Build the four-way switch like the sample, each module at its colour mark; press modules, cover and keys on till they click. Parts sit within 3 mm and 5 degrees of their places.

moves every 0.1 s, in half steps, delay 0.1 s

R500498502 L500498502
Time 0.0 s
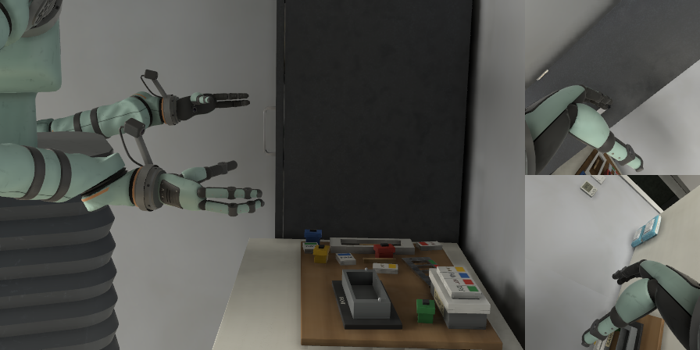C511 R497546504593487534536527411080t513490603i518589604m503590605e401524462 L486531637572486432431496428080t513510603i518411604m503411605e368552658

R502494498500500498500 L497512506498498504500
R503486494500502496500 L489532511497494510500
R505482490500504496500 L481552516497490516500
R505482488499504494500 L474568520496488522500
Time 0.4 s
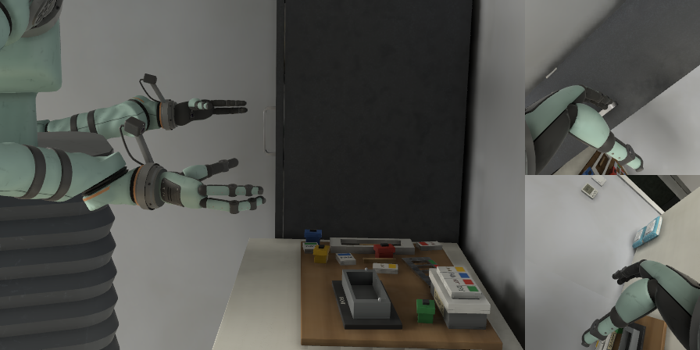C511 R498544502593485533536526410080t513490603i518589604m503590605e401523462 L484538639575490435434491425080t513510603i518411604m503411605e364552655

R505482490499504494500 L464580521494486527500
R505478490499504492500 L456588522495484529500
R507474487499504492500 L452588520495484531500
R509472487499506490500 L447586519495484531500
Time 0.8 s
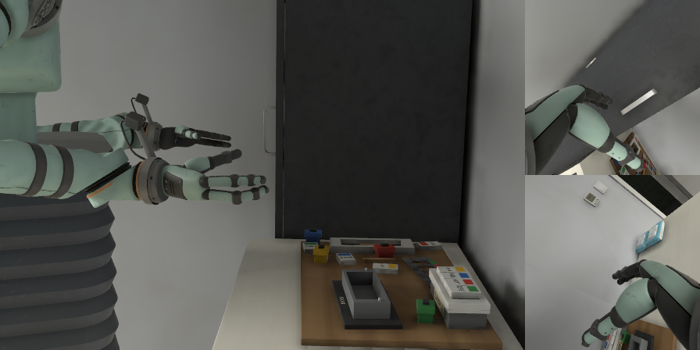C511 R499539499593480530534524409080t513490603i518589604m503590605e402522461 L475557643583505444447475419080t513510603i518411604m503411605e353551647

R509468489501506490500 L443584515493484531500
R509468489501504490500 L437584514493486531500e455482466
R509472491499504490500 L433578510495486531500e457480470
R508474495499502492500 L430574508495486529500e459478466
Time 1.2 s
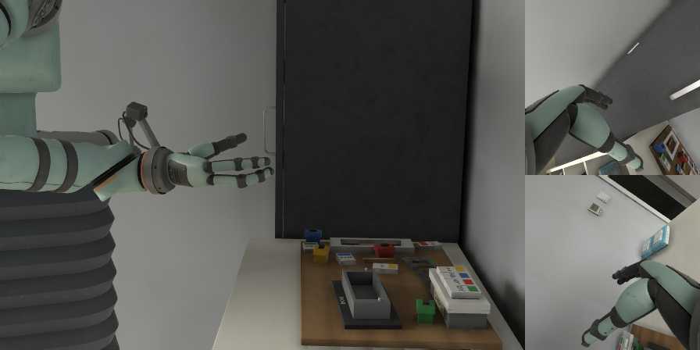C511 R501534496593474527533522408080t513490603i518589604m503590605e402522461 L463574646586519452461462416080t513510603i518411604m503411605e346548640

R508476499501502494500 L426572505495488529500
R508476499501502494500 L424570501495488531500
R506478501501502494500 L420564499495488531500
R506482501501500494500 L417560497495488529500
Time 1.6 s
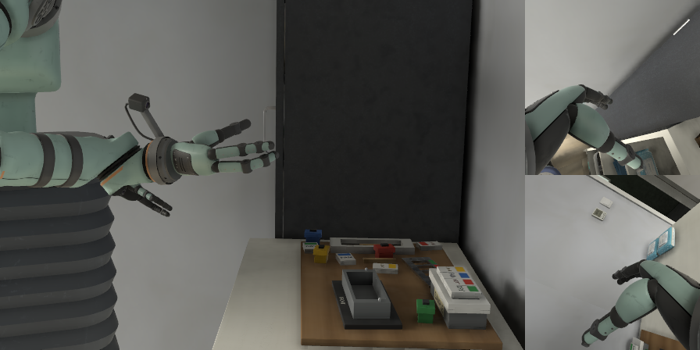C511 R502529496592469525533520408080t513490603i518589604m503590605e403523461 L446591647584536459479452415080t513510603i518411604m503411605e337543632

R506486501 L425552497494490527500
R504488502500500498500 L439538495496492520500
R504490504 L460524498497494514500
R504492504500500498500 L478514498499496508500
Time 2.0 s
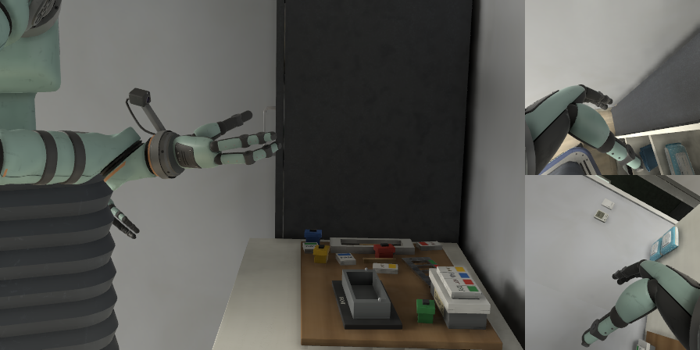C511 R503526495591467525533520408080t513490603i518589604m503590605e404523461 L430601646579549464494446416080t513510603i518411604m503411605e331537625

L490506501498498504500
hold
hold
hold
hold
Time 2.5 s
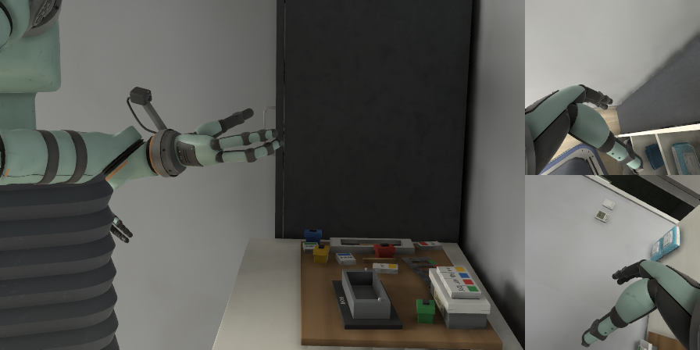C511 R503525496591466525533520408080t513490603i518589604m503590605e404523461 L428603646578551464497446416080t513510603i518411604m503411605e330536623

R502496504
L502498502
R502496504
L502498504
R502498504
L502498502
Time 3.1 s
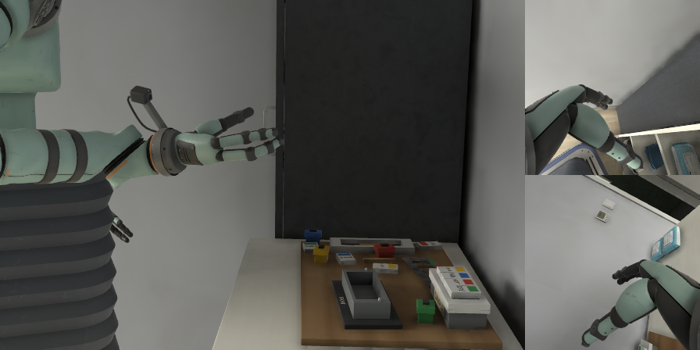C511 R503525496591466525533520408080t513490603i518589604m503590605e404523461 L428603646578551464497446416080t513510603i518411604m503411605e330536623

hold
R502504502e498508502 L502506502e502506498
R502516502e494522505 L500516502e505516488
R502528502e494534505 L500528502e506528477
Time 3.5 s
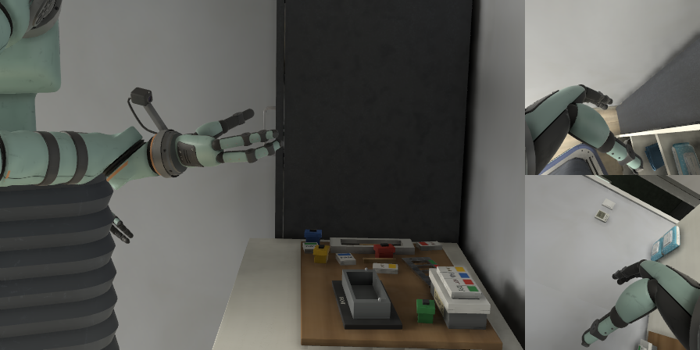C511 R503526496591466525533520408080t513490603i518589604m503590605e404524462 L428604646578551464497446416080t513510603i518411604m503411605e330536623

R500536502e494542505 L500538502e508538477
R500544502e495548507 L502546500e510542479
R502550504e495550509 L500550500500500502500e510544481
R502544504e496546504 L500544502e507540485
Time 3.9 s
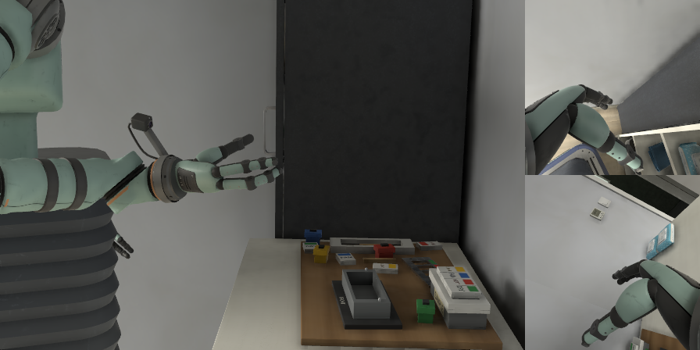C511 R503538496591466525533520408080t513490603i518589604m503590605e402535463 L428615646578551464497446416080t513510603i518411604m503411605e333546618

R502540502e496542504 L500540502e505540490
R502540502e496542502 L500540502e505538491
R502540502e498540502 L500540502e505538491
R502536504e498538502 L502536502e505536491
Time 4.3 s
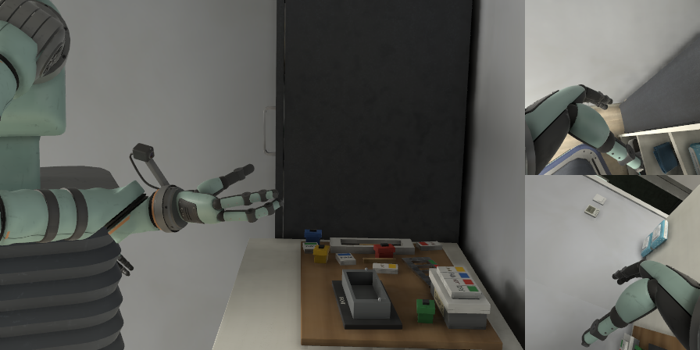C511 R503547496591466525533520408080t513490603i518589604m503590605e402545464 L428624646578551464497446416080t513510603i518411604m503411605e334555616

R502536504500500502500e498538502 L502536502e505536493
R502538502e498538502 L500540502e505536493
R500538502e498540504 L500540502e507536493
R500536504e498538504 L502538502e507536493
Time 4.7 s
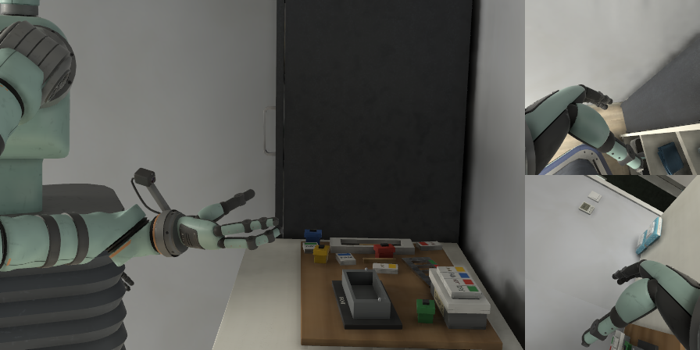C511 R503556496591467525533521408080t513490603i518589604m503590605e401553465 L428633646578551464497446416080t513510603i518411604m503411605e335563614

R502536502e498538504 L502536502e506534495
R502538502e498538504 L502538502e506534495
R500538502e498538504 L500540502e508536495
R500538502e498538504 L500540502e508536495
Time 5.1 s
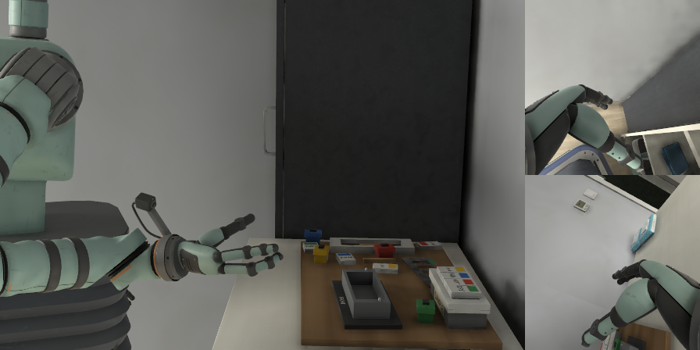C511 R503565496591467525533521408080t513490603i518589604m503590605e401562466 L428642646578551464497446416080t513510603i518411604m503411605e336571613

R500536502e498538504 L502538502e507534493
R500530502500500498500e498536504 L502530502e505532492
R500520502e496528504 L502520502e505524492
Re496516504 L502510502e503512494
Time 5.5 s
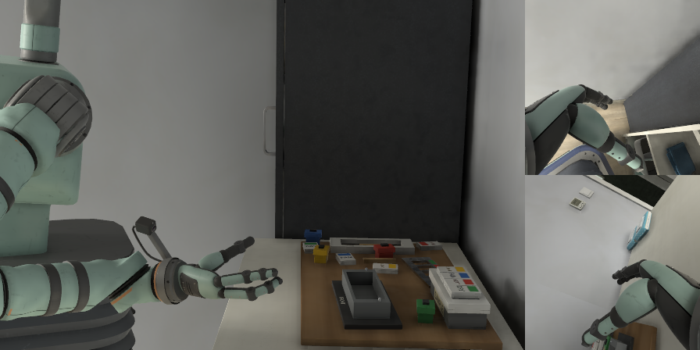C511 R503572496591466525533520408080t513490603i518589604m503590605e400568466 L428649646578552464497446416080t513510603i518411604m503411605e337576612

Le504502496
hold
hold
hold
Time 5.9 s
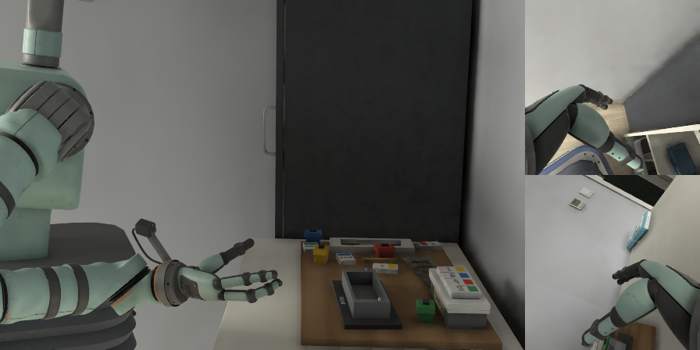C511 R503572496591466525533520408080t513490603i518589604m503590605e400569467 L428650646578551464497446416080t513510603i518411604m503411605e338578611

hold
B503503495
B510510483
B520520467
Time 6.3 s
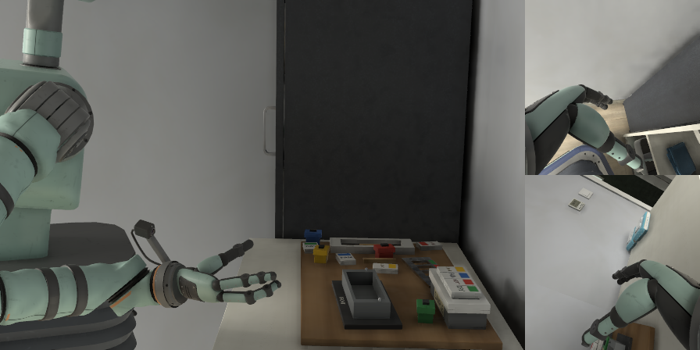C511 R502572495591466524532521408080t513490603i518589604m503590605e400569467 L430649646578551464496446416080t513510603i518411604m503411605e339578612

B529528452
B536534441
B540537435
L502498500 B540538434
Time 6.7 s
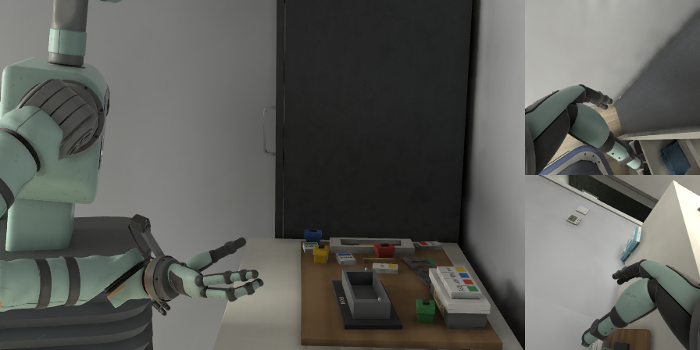C511 R498572497594466510518520404080t513490603i518589604m503590605e393570482 L449650657571551452483446418080t513510603i518411604m503411605e352578634

B538536437
B533532444
B526525456
B517516472
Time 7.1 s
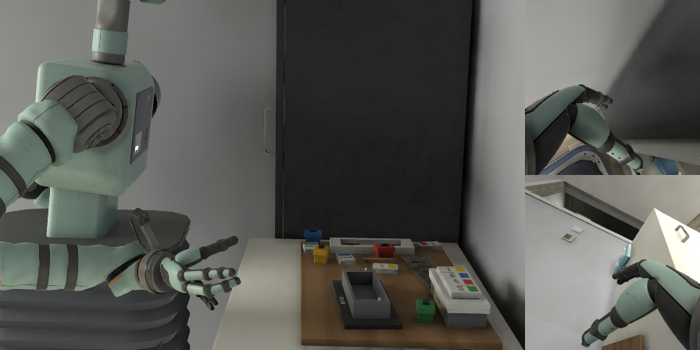C511 R493572499594466493500520402080t513490603i518589604m503590605e386569504 L474650666561551440469445422080t513510603i518411604m503411605e374578661

B507507489
hold
hold
hold
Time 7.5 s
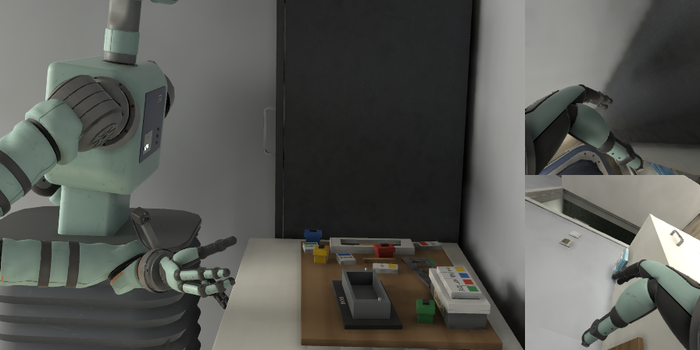C511 R492572499594466490496520402080t513490603i518589604m503590605e385569511 L478650666559551438466446423080t513510603i518411604m503411605e381578667

hold
hold
hold
hold
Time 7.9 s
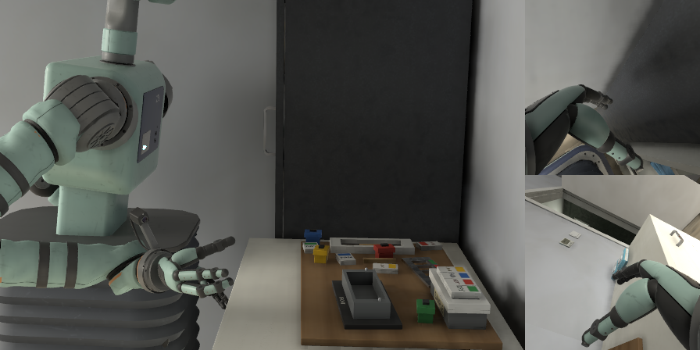C511 R492572499594466490497520402080t513490603i518589604m503590605e385569511 L478650666559551438466446423080t513510603i518411604m503411605e381578667

hold
hold
R504494504497498499500
R513488512495494498500
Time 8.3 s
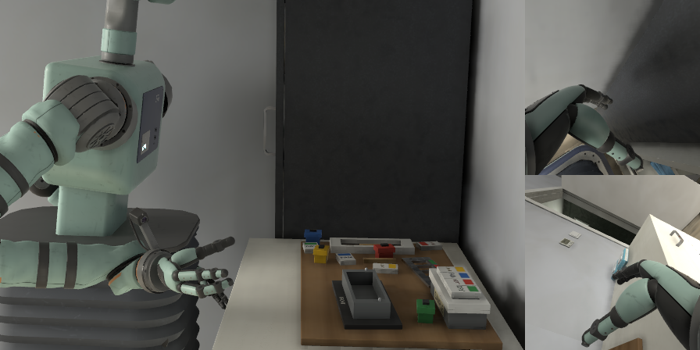C511 R492572499593466490497520402080t513490603i518589604m503590605e385569511 L478650666559551438466446423080t513510603i518411604m503411605e381578667

R524482521491486496500e511510499
R537474533487480493500e516518501
R545468545483474493500e521518496
R551462557476466492500e526518494
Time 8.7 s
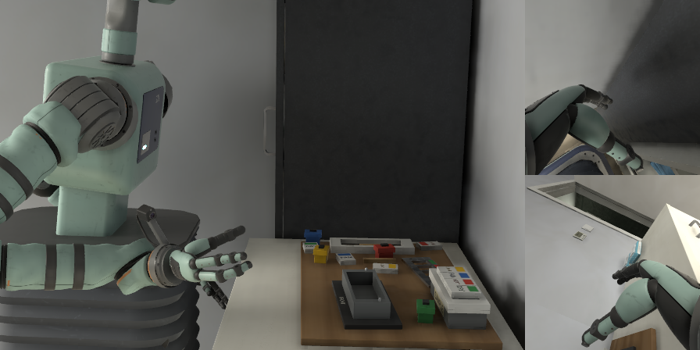C511 R498568505592462503509512401080t513490603i518589604m503590605e387572510 L478650666559551438466446423080t513510603i518411604m503411605e381578667

R555460569471460492500e533522494
R557460581465456493500e538524492
R558464592460454496500e546524490
R558472601454452498500e554528491
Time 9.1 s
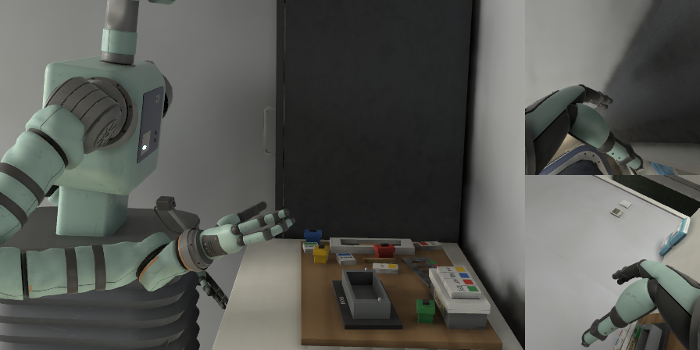C511 R511559525582463544541485410080t513490603i518589604m503590605e397579509 L478650666559551438466446423080t513510603i518411604m503411605e381578667

R557482604450454503500e558526491
R555496600444456508500e564524490
R555510591438462515500e569522490
R556524575436470519500e573520490
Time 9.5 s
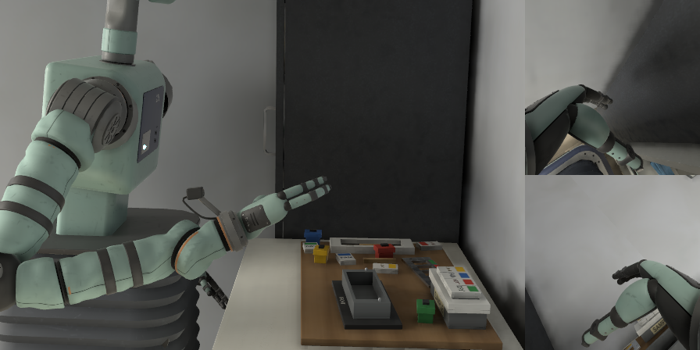C511 R521559545566487574565460436080t513490603i518589604m503590605e407584508 L478650666559551438466446423080t513510603i518411604m503411605e381578667

R557532556433478523500e579516492
R565538530431492528500e584512493
R570538501430506531500
R571530471433518532500
